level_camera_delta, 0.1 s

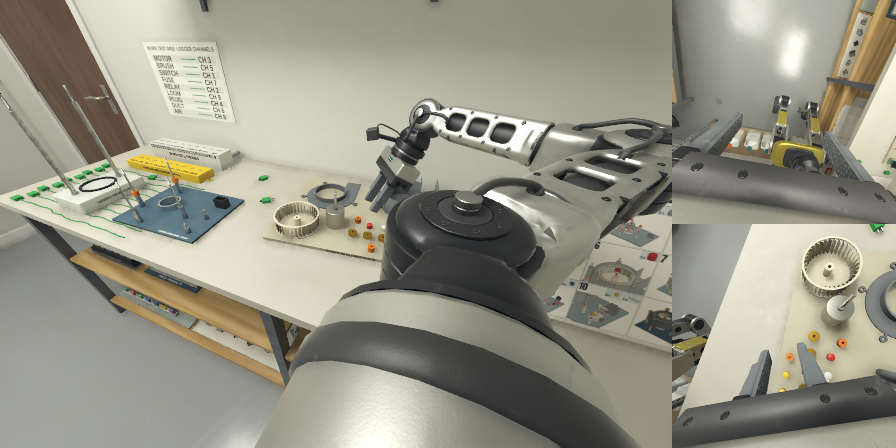R 89 311 487, -46 88 -7, -14 0 99, 36. L -304 42 -131, 0 100 0, 40 0 91, 110. Base. Head -66 38. Camera 484, 0 61 79, 100 0 0

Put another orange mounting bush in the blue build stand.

R506548499500500500499 L500500500 B500500500 E500500
